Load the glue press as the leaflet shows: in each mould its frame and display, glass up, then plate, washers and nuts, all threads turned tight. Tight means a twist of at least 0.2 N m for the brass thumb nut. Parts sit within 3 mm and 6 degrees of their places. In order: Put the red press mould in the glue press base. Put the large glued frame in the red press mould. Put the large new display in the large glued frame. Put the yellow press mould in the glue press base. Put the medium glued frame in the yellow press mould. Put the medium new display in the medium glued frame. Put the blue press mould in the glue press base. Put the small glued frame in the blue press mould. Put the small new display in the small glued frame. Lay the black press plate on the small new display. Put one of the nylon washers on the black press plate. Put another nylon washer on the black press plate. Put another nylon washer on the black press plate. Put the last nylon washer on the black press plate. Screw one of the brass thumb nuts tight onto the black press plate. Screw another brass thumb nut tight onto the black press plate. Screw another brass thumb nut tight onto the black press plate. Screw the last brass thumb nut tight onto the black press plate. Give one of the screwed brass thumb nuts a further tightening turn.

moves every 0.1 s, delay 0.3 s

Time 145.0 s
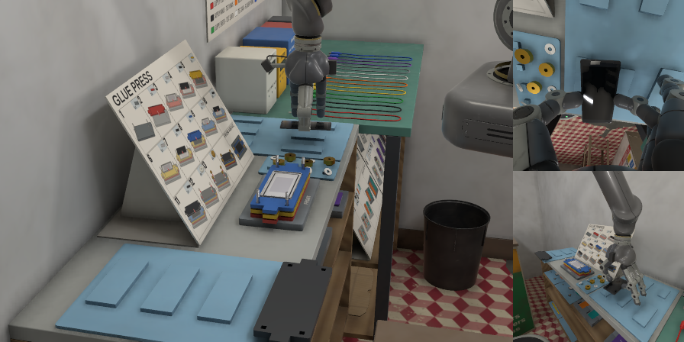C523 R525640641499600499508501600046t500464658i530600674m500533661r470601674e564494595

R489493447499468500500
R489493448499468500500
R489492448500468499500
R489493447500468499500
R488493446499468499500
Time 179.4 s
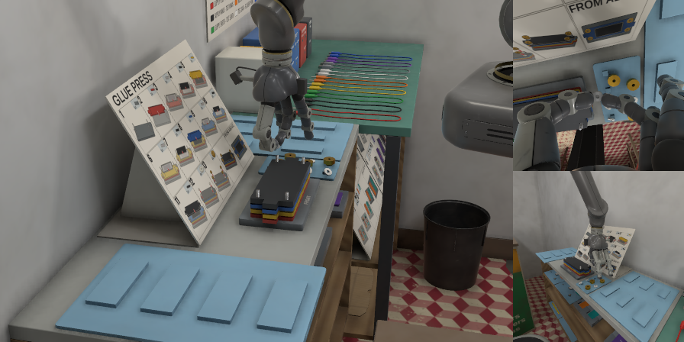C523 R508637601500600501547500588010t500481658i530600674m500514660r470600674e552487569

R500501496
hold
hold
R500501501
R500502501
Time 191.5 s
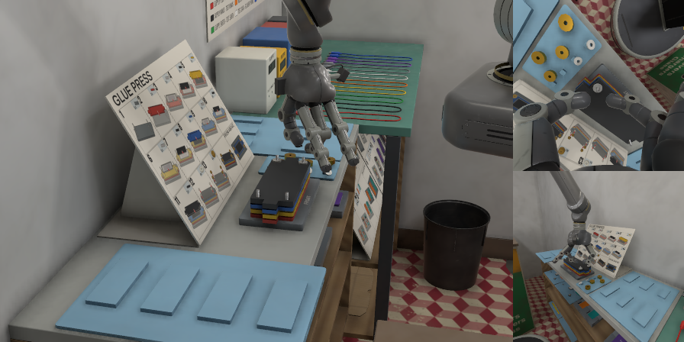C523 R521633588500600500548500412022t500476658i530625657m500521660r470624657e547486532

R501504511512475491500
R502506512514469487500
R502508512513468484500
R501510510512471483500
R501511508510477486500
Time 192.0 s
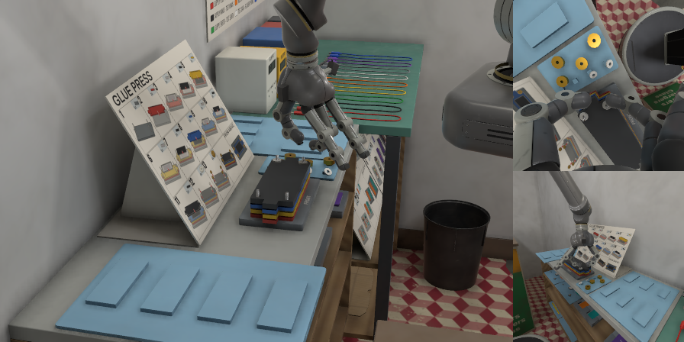C523 R523635597509598515573504431020t500477658i530625657m500521660r470625657e543490529

R501512506507484489500
R501515504504492494500
R500517502
R500511500
R501504500500500500500
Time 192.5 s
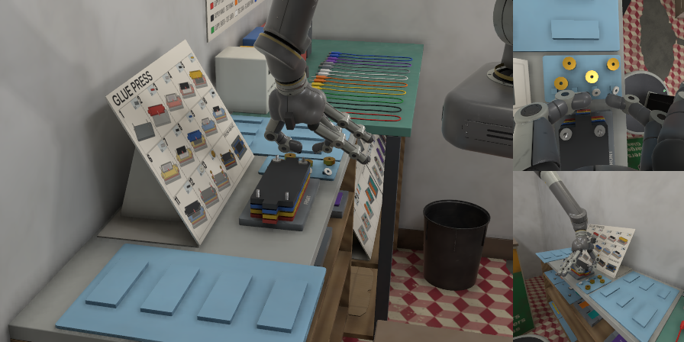C523 R524641602521590538595491469020t500477658i530625657m500521660r470625657e535505514

hold
hold
R500490500
R501481500499498500500
R503483499497491500500
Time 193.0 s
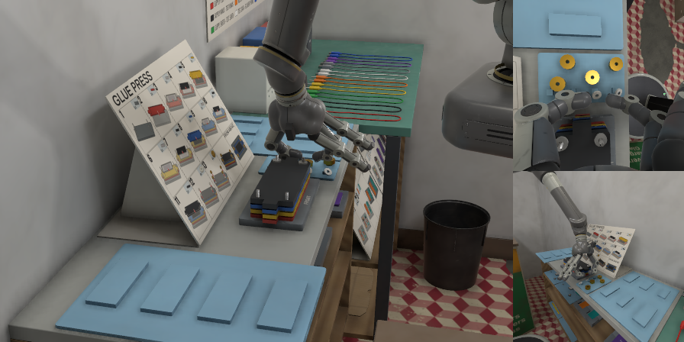C523 R525645602522589539595490469020t500477658i530625657m500521660r470625657e532509514

R505490500495484499500
R507493500492476498500
R509494500491470499500
R510496500492470500500
R509498499494471500500
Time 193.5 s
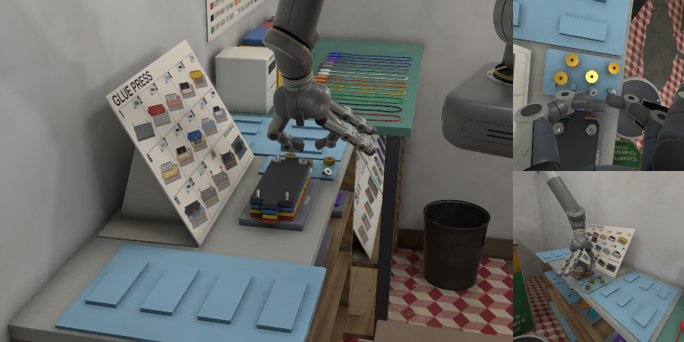C523 R526638602516592537599488488020t500477658i530625657m500521660r470625657e538500517

R508499499495472500500
R508499499496475501500
R508500500497477502500
R507501500497478502500
R507502500498477501500
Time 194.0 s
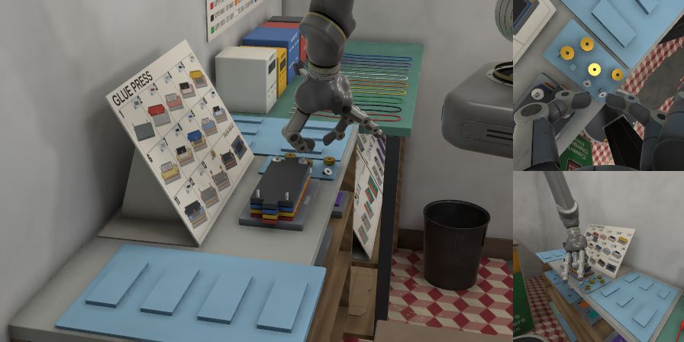C523 R530637601498596529588489545020t500477658i530625657m500521660r470625657e551483541

R508503500499475502500e520495536
R507505499500474503500e517498534
R506507499500478503500e510502528
R505510499500485502500
R502514499500493502500
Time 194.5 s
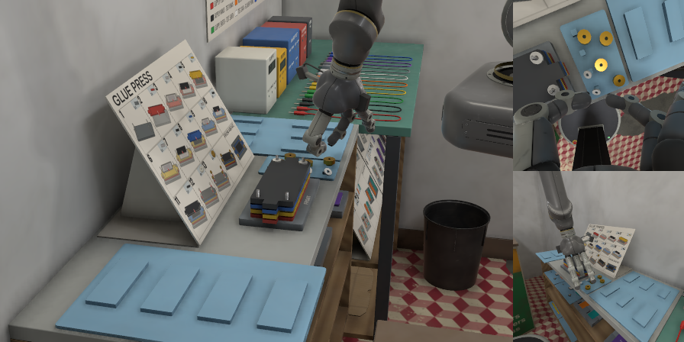C523 R534638601482596522558492581020t500477658i530625657m500521660r470625657e562477561

R501516500
R501510500
hold
R500499500500500500500
hold
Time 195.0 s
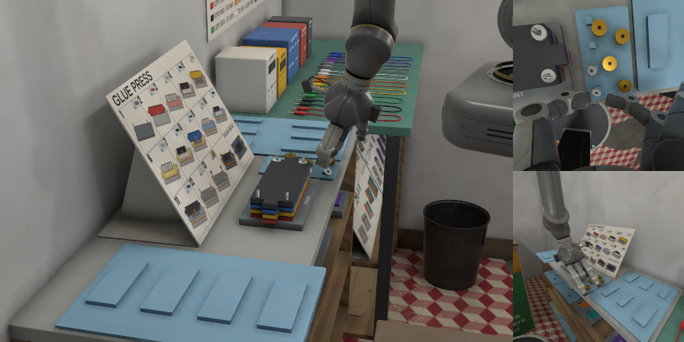C523 R535645601476595518542493591020t500477658i530625657m500521660r470625657e561481571

hold
R500509500
R501517500
R500518500
R500513500
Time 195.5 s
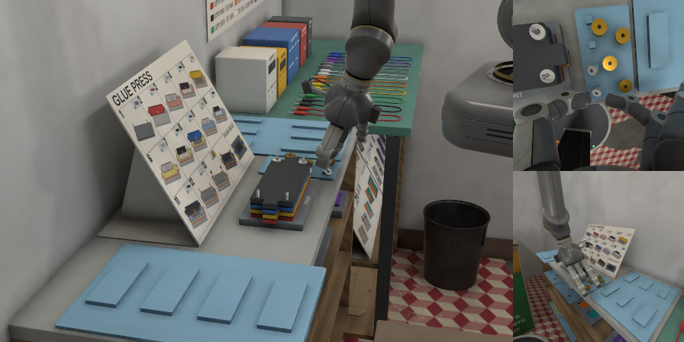C523 R535645601475595518542493591020t500477658i530625657m500521660r470625657e560482571

R501507500
hold
hold
Rt500504501m500495500
hold
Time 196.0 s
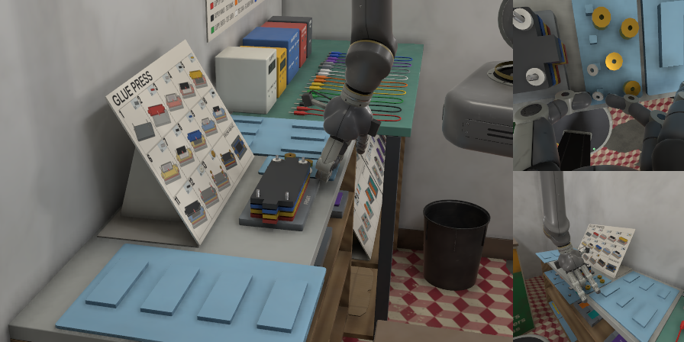C523 R535652601475595518542494591020t500477657i530625657m500521660r470625657e554488575

Rt500505500m500495500
Rt500505500m500495500
Rm500499500
Rt500504500m500501500
Rt500500499m500498499
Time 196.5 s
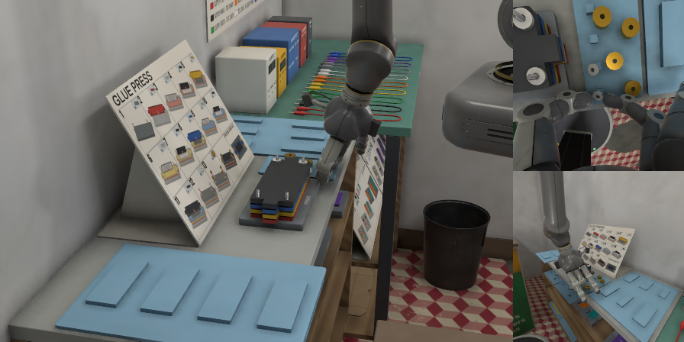C523 R536652600475595517541494591013t500480658i530625657m500516660r470625657e555488575

Rt500501498i500498502m500494497r500496504
R500499500i500493506m500493497r500493506
R500495500t500502499i500491508r500493506
R500491500i500491507m500496499r500492506
R500490500t500502499i500495504m500499500r500492506
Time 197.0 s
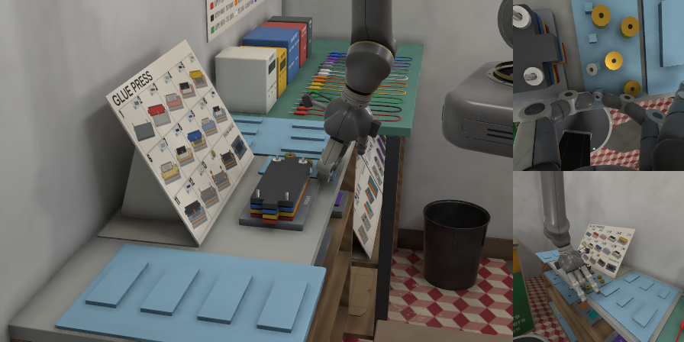C523 R536652601475595518541494591009t500482658i530624658m500515660r470623658e554488575

R500490500i500499500r500492505
R500491500i500504497r500494504
R500493500r500497502
hold
hold
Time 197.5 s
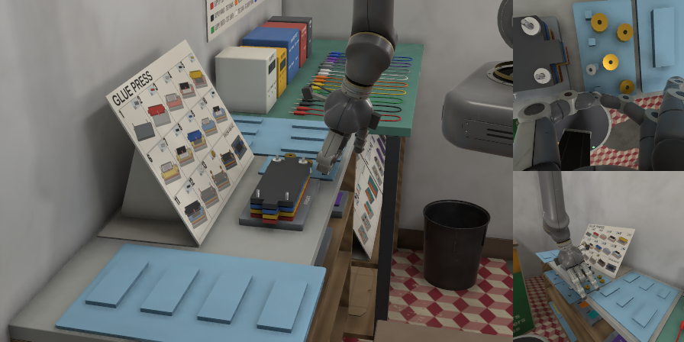C523 R535647601476595518542493591008t500481658i530612668m500513659r470611668e558484573

Rm500499500r500501499
hold
R500495499
R499486499
R495480490498502499500
R490478475495505497500
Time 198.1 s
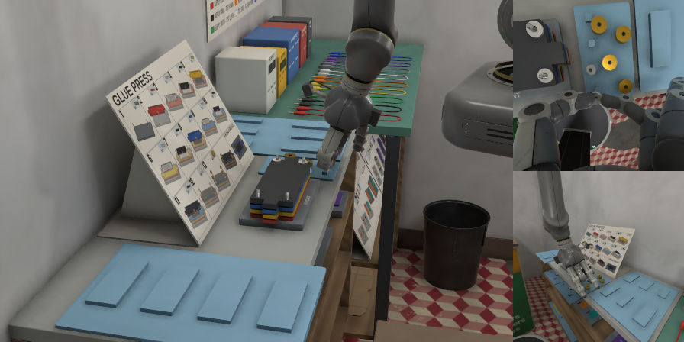C523 R536646601476595518542493591008t500481658i530615665m500513659r470610668e559483572

R484482464492507495500
R479489456490509493500
R478494453489511492500t500503498m500498500r500499501
R477497451489512491500t500504498i500499500m500497500r500498502e492502492
R477497451490511491500i500499501m500497499r500496503e488505494
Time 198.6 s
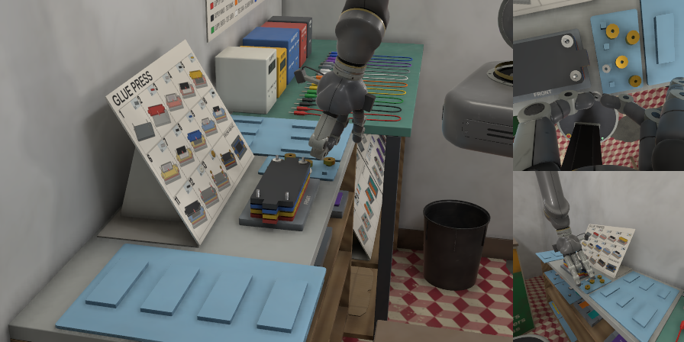C523 R531636591480597513548498588008t500481658i530616665m500513660r470610668e568475565

R478497451490511491500t500504498i500498501m500496499r500494503e486507494
R479499453491510492500
R480500455493508493500i500500499r500495502
R484503464495506495500i500502499r500497502
R490507477
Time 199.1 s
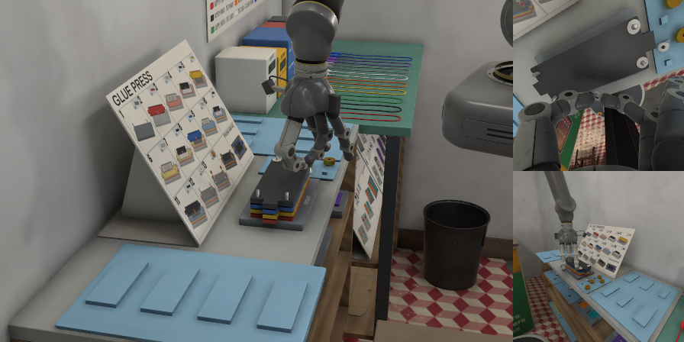C523 R519634564498600497566504575008t500482658i530612668m500513660r470606670e563476558

R495507489
R498503496
Rt500503498i500504497m500498500r500502499
Ri500505496r500505497
Ri500506496r500506496
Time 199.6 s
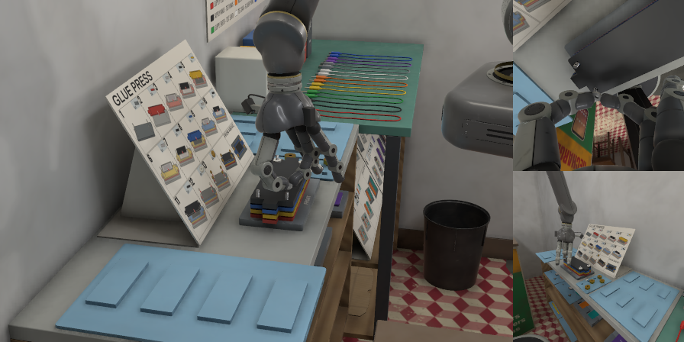C523 R512636547505599490573503568008t500482658i530609670m500513660r470601673e556480553

R500501500498500500500r500506496
R500502499495500500500
R500501500495500501500
hold
R501500500
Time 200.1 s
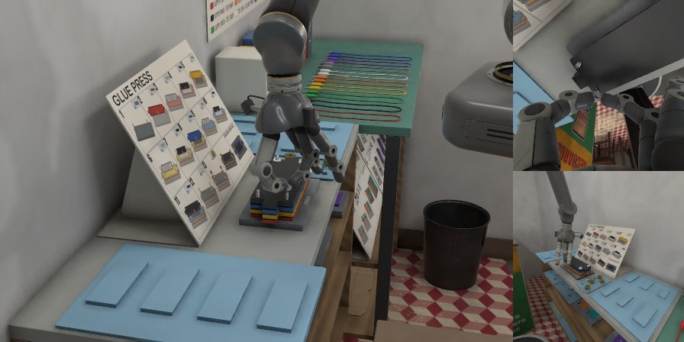C523 R512636547504599489573504568008t500482658i530613666m500513661r470607670e555480554

hold
hold
R500501500499500500500
Ri500501499r500502499
R500501500498499500500
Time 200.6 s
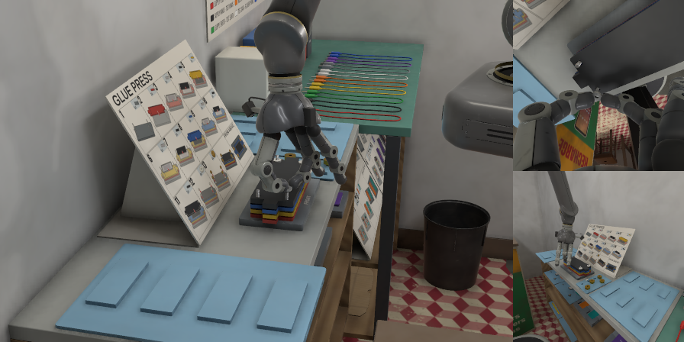C523 R512636546504599485573508568008t500482658i530615665m500513661r470609669e556481558

R500502500i500500499m500497498
R500503500i500498501
R500504500i500496503m500497499
R500505500
R500505500
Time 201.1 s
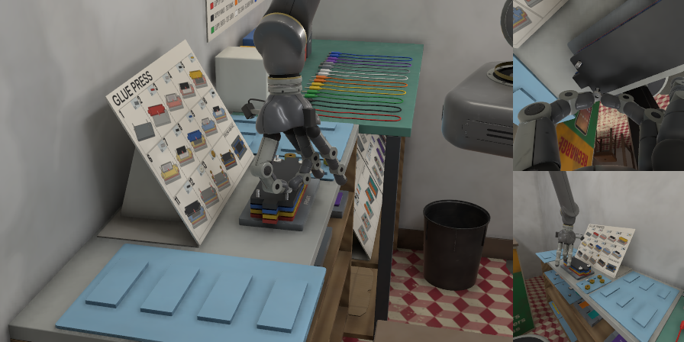C523 R512637546504598482572510569008t500482658i530615665m500513661r470611667e555481560

R500505500
R500504500
hold
R501501500
hold
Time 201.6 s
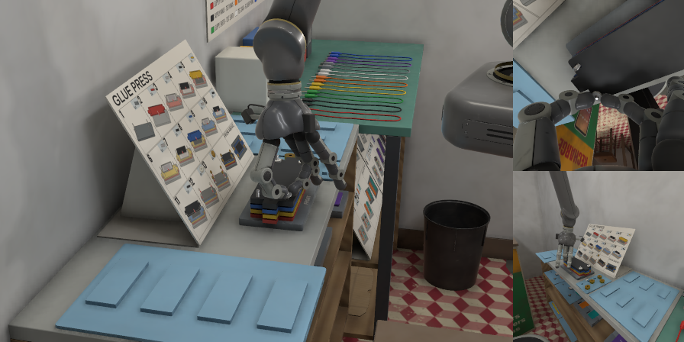C523 R512640546504598482572510569008t500482658i530612667m500513660r470611667e553483561

hold
R500500500t500502499m500499500
R500499500t500501500
Rt500499500m500501500
R500498500t500498500m500502500
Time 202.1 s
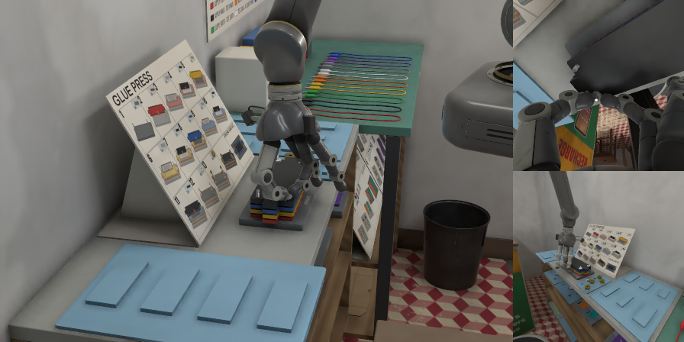C523 R512640546504598482572510569008t500481658i530612667m500513660r470611667e553483561

R500492500502500500500t500496500m500504500
R500486500506500501500t500495500m500505500
R501486498511500502500i500506495m500507500r500507495e511486470
R501488497514500503500t500498499i500510493r500510493e511487464
R500492498510500502500i500510492r500511492e507492473
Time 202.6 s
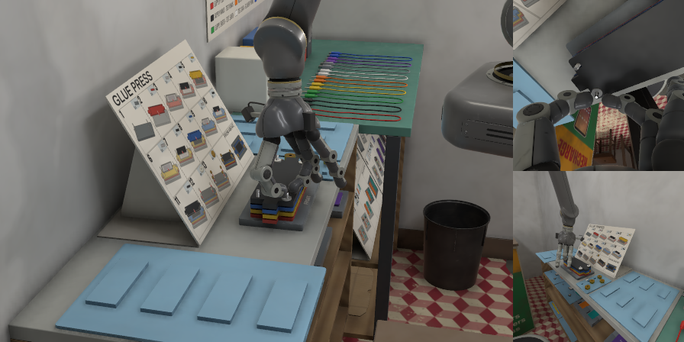C523 R512638547503599485572508569014t500479659i530612668m500516660r470611667e554482559

Ri500508494r500507494
R500500501501500500500r500504497
Ri500503498r500502498
R500500501t500501500m500499500
R502497508r500501499
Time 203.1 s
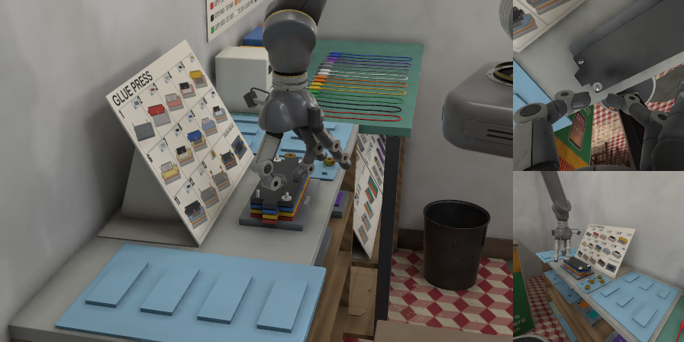C523 R512633546500600500572500569022t500476658i530623659m500522660r470622659e559477546

R504495518501502500500i500501499
R507495529503508499500
R508497538507514498500
R509499547511521498500
R511500552514526498500
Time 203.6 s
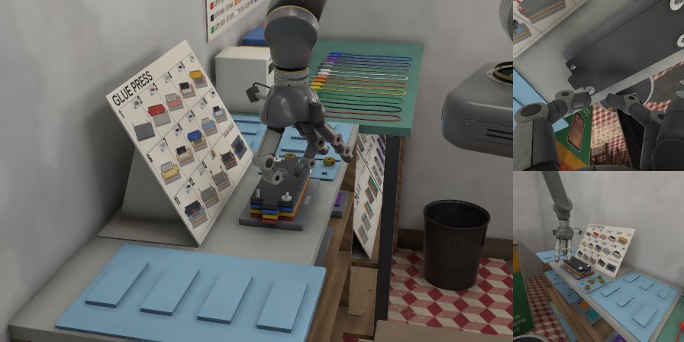C523 R513632552500600501574499567021t500477657i530623659m500521660r470624657e560476547

R512500554516529499500
R511501554517529501500
R511504553518528502500
R511508552517526503500e468528465
R508517541515521503500e463537463
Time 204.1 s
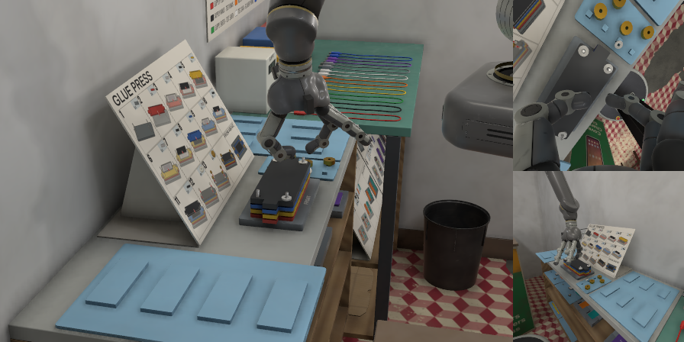C523 R520632580509597522596486525020t500477657i530623659m500521660r470624657e557478542

R505526528512515503500e463542468
R502526515508507502500e472536477
R500521505e482525486
R500512500501500500500e491513492
hold
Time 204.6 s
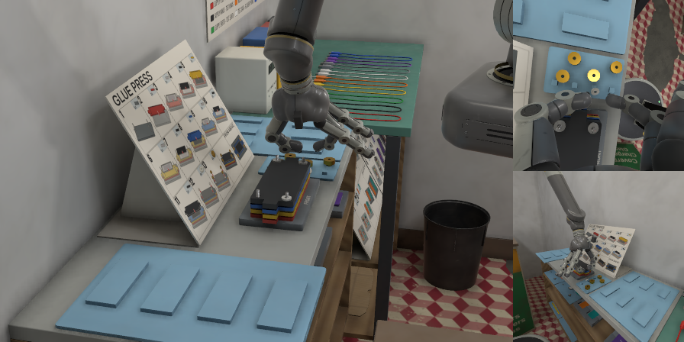C523 R525641602517590540598490483020t500477657i530623659m500521660r470625657e540493527

hold
hold
R500509499501500500500
R500517497e489518490
R500517498501500500500e490518490
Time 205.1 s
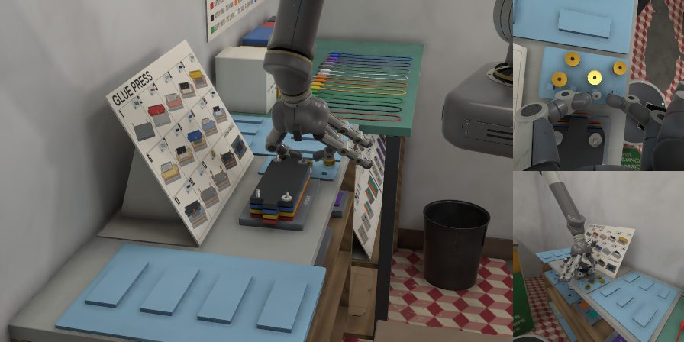C523 R525645602517589541598490482020t500477657i530623659m500521660r470625657e535500524

R501513499e493513496
R501507500e496506500
Re499501501
Rt500499501
Rt500499502
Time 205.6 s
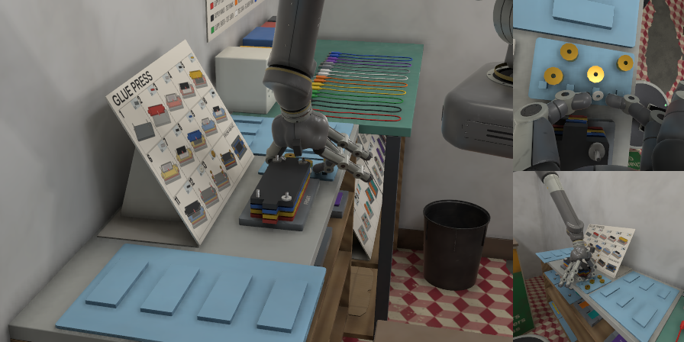C523 R525652602517589543598491482020t500478657i530623659m500521660r470625657e531508521

Rm500498500
Rt500503501m500495500
Rt500504501m500495500
Rm500495500
Rt500503501m500495500
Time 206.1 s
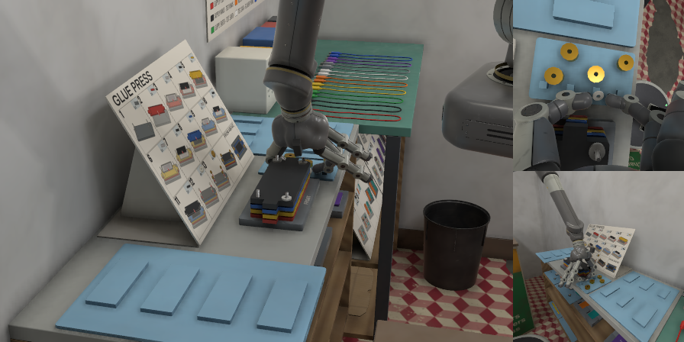C523 R525652601516589543598491482018t500478657i530623659m500520660r470625657e531507521

Rt500503501
Rt500498501m500499500
Rt500500499i500501499m500497498r500498502
Rt500500499i500497503m500495497r500493506
R501499501i500493506
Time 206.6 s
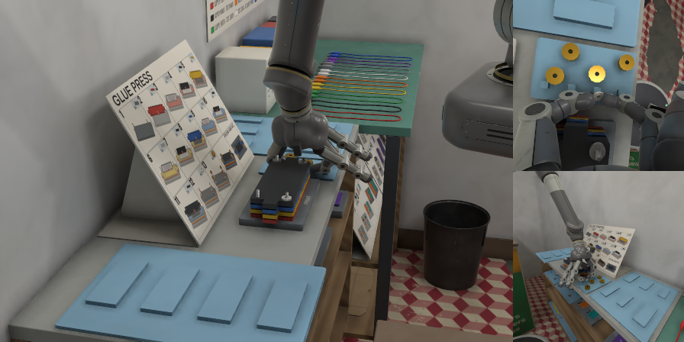C523 R524652601516589543598491482009t500482658i530623659m500515661r470625657e531507521

R501494500t500502500i500492506m500494497r500492506
R500491500t500501500i500493505m500496498r500492506e504496494
R500490500i500498502m500497498r500492506e504496492
R500490500i500497502r500493505e504496494
R500491500r500497502e504496494
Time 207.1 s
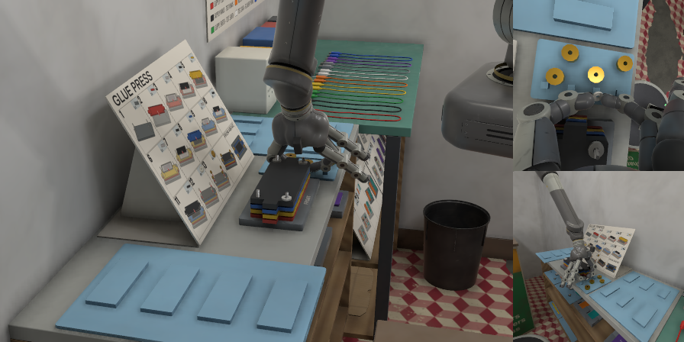C523 R525650602516589543598491482009t500481657i530615665m500514660r470616664e532507521

R501494500i500499500
Ri500499500
hold
hold
R499490500
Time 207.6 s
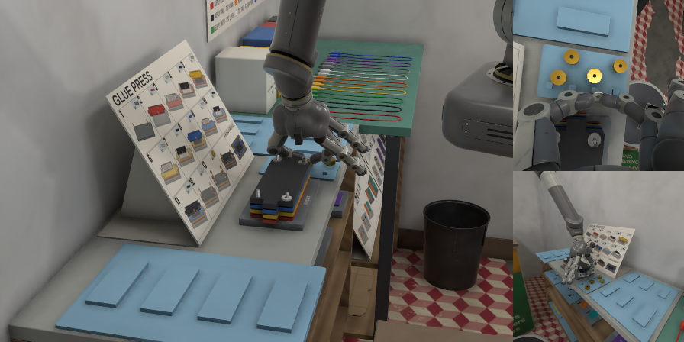C523 R525646601517589543598490482009t500481657i530611667m500514660r470609669e534504517

R498478498499499500500e512487491
R494470488495498500500e521475495
R488469475491496501500e527466504
R482478463487495501500e526468510
R478490455484494501500i500499501m500496498
R475497452483493502500t500502500i500497502r500499501
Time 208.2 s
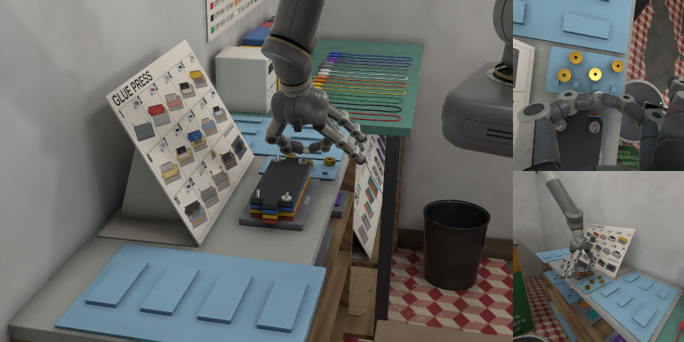C523 R523638599515590540598490484009t500481657i530611667m500514660r470610669e539498516

R474499451483493503500i500496503m500495498r500497501
R475500451483493503500t500503499i500494504m500495497r500496502
R475500451483493503500i500494504m500494497r500496502
R476502453485494503500r500495503
R479505457488495503500i500497501r500495503
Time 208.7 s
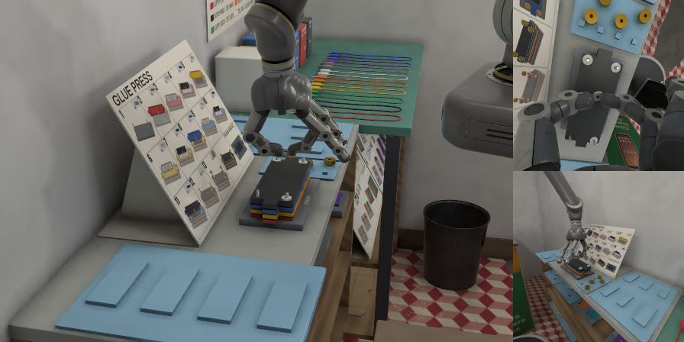C523 R511632574508599515600492499009t500481657i530609669m500514660r470608669e550485523

R486510470493497503500
R492513484i500498501r500497501
R496509494
R499503498m500495497
Rt500501500i500503498m500496498r500504498
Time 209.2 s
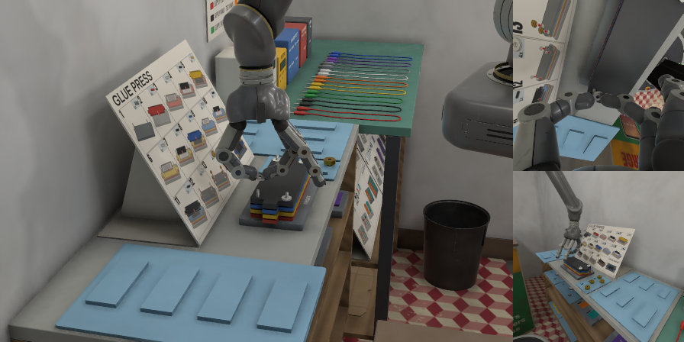C523 R499634550503600494599498510008t500482657i530602673m500514661r470602673e549485528

R501500500i500506497r500507497
Ri500507496r500508496
R500501500499500499500i500505497r500506497
R500502501
R501502501499500499500i500502498r500502498
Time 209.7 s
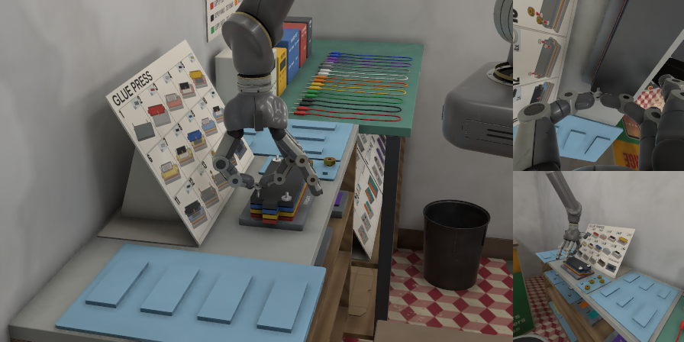C523 R498636549502600493599498510009t500482657i530604672m500514661r470603672e547486528

R501502500
R501503500500499499500
R500504500
R500505500500500500500
R500505500
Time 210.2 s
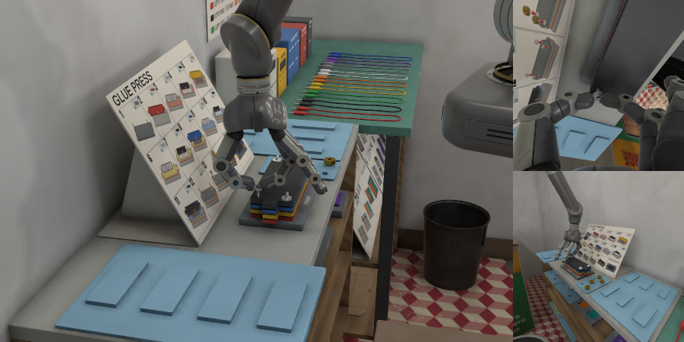C523 R498637549504600491599497510009t500481658i530609669m500514661r470609669e546487529

R500505500
R500505500
hold
hold
hold
